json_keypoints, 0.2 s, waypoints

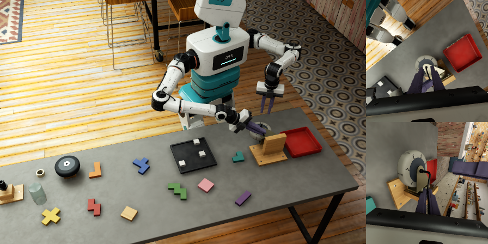R 550 -59 988, 48 72 -51, 28 42 86, 5. L 486 -1 1058, 0 0 -100, 68 73 0, 24. Base. Camera 1456 -1081 2342, -61 37 -70, 52 86 0
{"right": {"points": [493.0, -145.3, 1049.1, 546.6, -64.7, 977.1, 553.7, -54.0, 998.6]}, "left": {"points": [485.9, -0.8, 1177.6, 500.8, 15.5, 1057.6, 470.5, -16.9, 1057.6]}, "base": [0.0, 0.0, 0.000]}

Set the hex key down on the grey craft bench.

{"right": {"points": [492.8, -144.7, 1053.7, 547.2, -63.7, 983.2, 553.0, -54.9, 1000.7]}, "left": {"points": [486.5, -0.8, 1177.4, 501.4, 15.5, 1057.4, 471.1, -16.9, 1057.4]}}
